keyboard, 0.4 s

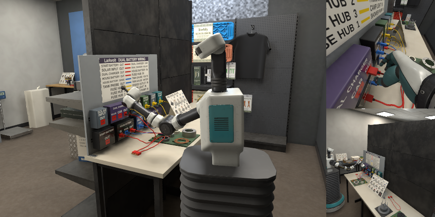R -240 379 1646, -48 83 29, 48 -3 88, 24, tips 14 20 125, 15 74 125, 7 43 74, -10 40 66, -22 39 60. Base. Camera 1453, 0 21 98, 100 2 0

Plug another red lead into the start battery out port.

> d25 r32 s17 q3 x1
